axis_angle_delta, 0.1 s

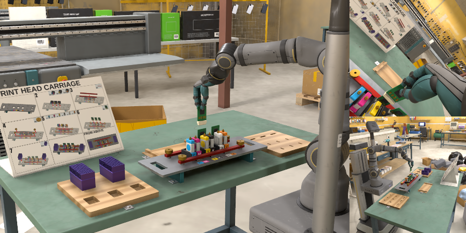R 458 143 1031, 9 -2 -100, 100 -2 9, 0, tips 13 33 104, 20 43 105, 5 42 105. Base. Camera -693 1029 1390, 80 -54 -26, -56 -83 -1

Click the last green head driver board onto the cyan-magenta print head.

position: 0.7 4.8 -3.8; rotation: 0.40 -0.82 -0.41 1.2; gripper: 0.0; thumb: 0.1 1.3 -0.5; index: -0.2 -0.6 -0.3; middle: -0.1 -0.6 -0.4
base: 0.0 0.0 0.0
